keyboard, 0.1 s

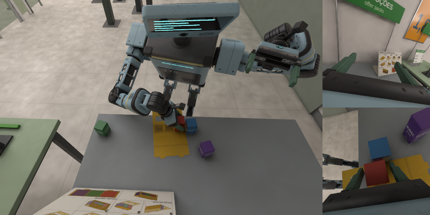R 85 695 436, 56 83 3, 6 0 -100, 73. L 313 320 360, -47 7 -88, -88 -4 47, 110. Base. Camera 747, -2 79 61, 100 2 0

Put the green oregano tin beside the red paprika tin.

R> a1 r4 s1
